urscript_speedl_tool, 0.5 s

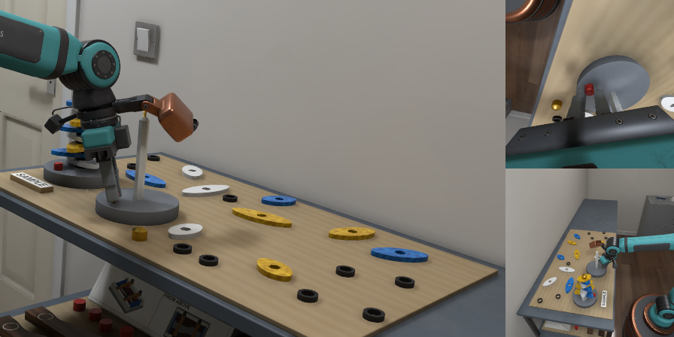R -204 363 1230, 26 97 0, -2 0 100, 16. Base. Camera 417, 3 23 97, 99 -11 0

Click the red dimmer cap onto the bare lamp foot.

speedl(in_tool([0.001, -0.001, 0.004, -0.01, -0.01, 0.00]), a=5)
rq_move(189)
set_base([0.000, 0.000, 0.000])
